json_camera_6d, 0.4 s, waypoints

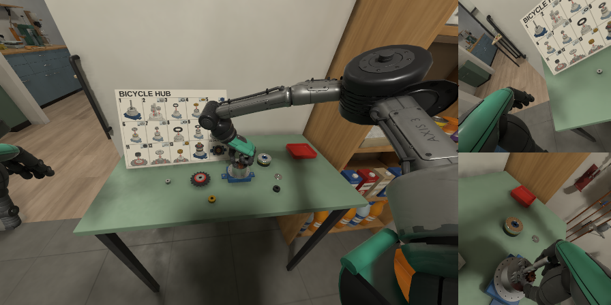R 42 41 553, -6 79 61, 99 -5 15, 13, tips 15 27 125, 15 66 126, 6 44 74, -10 40 66, -22 39 59. L -368 76 283, -6 79 61, 41 57 -71, 96, tips 15 12 123, 21 -106 124, 4 -106 125, -13 -107 122, -28 -104 102. Base. Camera 447, 6 -79 -61
{"right": {"position": [0.042, 0.041, 0.553], "rotation": [-0.147, -0.607, 0.781, 0.988, -0.046, 0.150], "gripper": 0.013, "thumb": [0.015, 0.027, 0.125], "index": [0.015, 0.066, 0.126], "middle": [0.006, 0.044, 0.074], "ring": [-0.010, 0.040, 0.066], "little": [-0.022, 0.039, 0.059]}, "left": {"position": [-0.368, 0.076, 0.283], "rotation": [0.910, -0.205, 0.360, 0.409, 0.573, -0.710], "gripper": 0.096, "thumb": [0.015, 0.012, 0.123], "index": [0.021, -0.106, 0.124], "middle": [0.004, -0.106, 0.125], "ring": [-0.013, -0.107, 0.122], "little": [-0.028, -0.104, 0.102]}, "base": [0.000, 0.000, 0.000]}

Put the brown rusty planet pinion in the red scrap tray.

{"right": {"position": [0.042, 0.041, 0.553], "rotation": [-0.147, -0.607, 0.781, 0.988, -0.045, 0.151], "gripper": 0.000, "thumb": [0.015, 0.035, 0.125], "index": [0.016, 0.058, 0.126], "middle": [0.006, 0.044, 0.074], "ring": [-0.010, 0.040, 0.066], "little": [-0.021, 0.039, 0.060]}, "left": {"position": [-0.368, 0.076, 0.283], "rotation": [0.910, -0.205, 0.360, 0.409, 0.573, -0.710], "gripper": 0.096, "thumb": [0.015, 0.012, 0.123], "index": [0.021, -0.106, 0.124], "middle": [0.004, -0.106, 0.125], "ring": [-0.013, -0.107, 0.122], "little": [-0.028, -0.104, 0.102]}, "base": [0.000, 0.000, 0.000]}
